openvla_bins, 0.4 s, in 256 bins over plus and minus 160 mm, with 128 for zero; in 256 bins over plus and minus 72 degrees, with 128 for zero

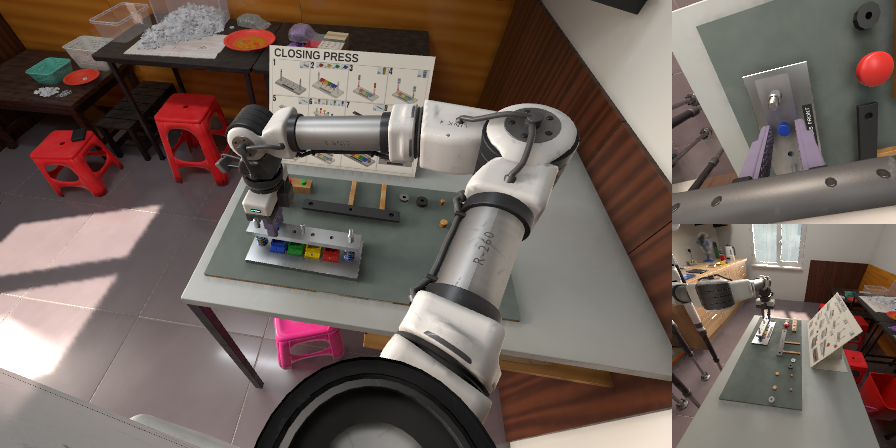R -126 1 657, 0 62 78, 19 -77 61, 27. Base. Camera 1414, 0 -63 -78

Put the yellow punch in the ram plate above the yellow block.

117 87 127 128 128 128 63 128 128 128
